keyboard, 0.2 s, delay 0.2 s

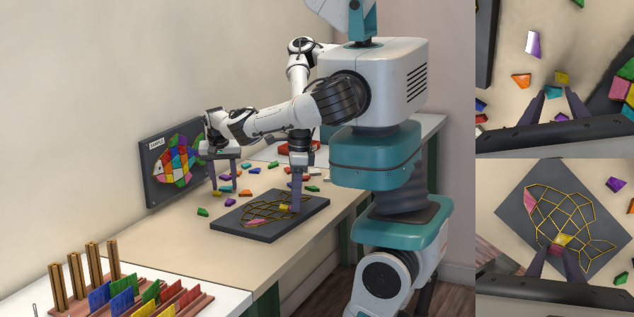R 112 709 1773, -11 99 0, 4 0 100, 40. L -98 728 2031, 2 95 31, -100 0 7, 53. Base. Camera 751, -2 30 95, 100 8 0

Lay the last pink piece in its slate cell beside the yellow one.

R> z10 L> x16
